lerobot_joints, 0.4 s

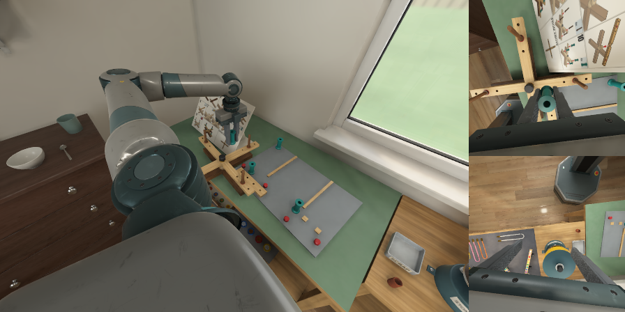R joints 112 48 -96 97 -74 99 -131, 604 -303 391, 0 0 -100, 0 100 0, 128. L joints 97 99 -104 112 87 -84 -70, 373 624 166, 0 -1 -100, 99 13 0, 33. Torso joints 722. Base. Head 62 45. Camera 92 73 689, 33 62 -71, 88 -47 0
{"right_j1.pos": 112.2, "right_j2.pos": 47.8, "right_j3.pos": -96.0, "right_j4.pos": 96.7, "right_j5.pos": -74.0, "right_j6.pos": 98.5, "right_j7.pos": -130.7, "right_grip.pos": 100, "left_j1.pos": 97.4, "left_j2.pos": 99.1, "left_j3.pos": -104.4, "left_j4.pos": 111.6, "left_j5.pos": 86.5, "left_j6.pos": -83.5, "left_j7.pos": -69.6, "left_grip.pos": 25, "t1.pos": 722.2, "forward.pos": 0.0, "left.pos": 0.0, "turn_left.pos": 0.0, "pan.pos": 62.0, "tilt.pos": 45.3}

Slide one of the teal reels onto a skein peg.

{"right_j1.pos": 112.1, "right_j2.pos": 47.8, "right_j3.pos": -96.0, "right_j4.pos": 96.7, "right_j5.pos": -74.1, "right_j6.pos": 98.5, "right_j7.pos": -130.7, "right_grip.pos": 100, "left_j1.pos": 99.9, "left_j2.pos": 105.8, "left_j3.pos": -100.8, "left_j4.pos": 99.7, "left_j5.pos": 87.1, "left_j6.pos": -89.1, "left_j7.pos": -88.3, "left_grip.pos": 17, "t1.pos": 722.5, "forward.pos": 0.1, "left.pos": 0.0, "turn_left.pos": 0.0, "pan.pos": 61.9, "tilt.pos": 45.3}
